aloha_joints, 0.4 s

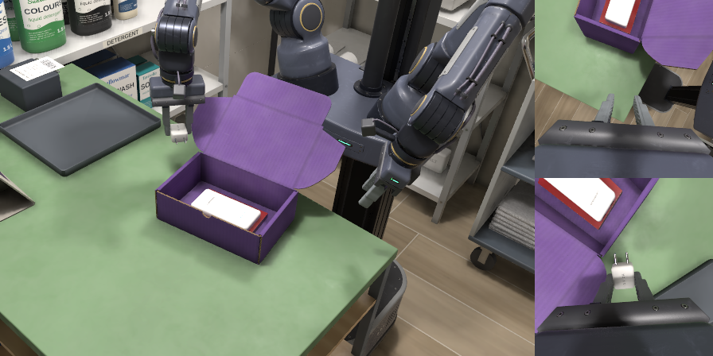R joints 15 39 31 93 -43 64 -20, 501 -188 125, 0 0 -100, 80 -60 0, 35. L joints 18 18 5 109 1 50 -81, 420 250 147, 7 -37 -93, -91 -40 9, 34. Torso joints 584. Base. Camera 1268 599 881, -64 -44 -63, -62 78 8
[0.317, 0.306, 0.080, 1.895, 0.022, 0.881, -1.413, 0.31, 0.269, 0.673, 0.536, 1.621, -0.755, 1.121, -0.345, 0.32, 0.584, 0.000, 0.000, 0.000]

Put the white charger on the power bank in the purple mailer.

[0.318, 0.305, 0.080, 1.896, 0.023, 0.881, -1.413, 0.31, 0.147, 0.791, 0.568, 1.537, -0.809, 1.162, -0.493, 0.16, 0.584, 0.000, 0.000, 0.000]
